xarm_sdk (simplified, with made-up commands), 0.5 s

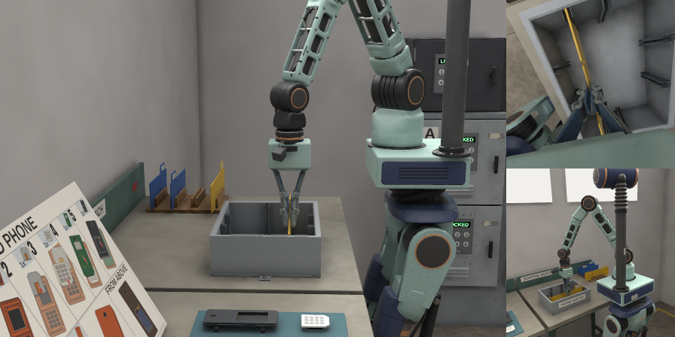R 307 254 88, 0 -1 -100, 100 -1 0, 2. Base. Camera 291 1715 514, 7 -98 -21, -100 -7 -1
arm.set_servo_cartesian([307.2, 254.0, 88.5, -179.9, 0.3, 89.6])
arm.set_gripper_position(11)
base.move(0.0, 0.0, 0.0)

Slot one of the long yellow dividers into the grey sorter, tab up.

arm.set_servo_cartesian([307.2, 254.6, 80.7, -180.0, 0.1, 89.7])
arm.set_gripper_position(0)
base.move(-0.2, -0.1, 0.0)
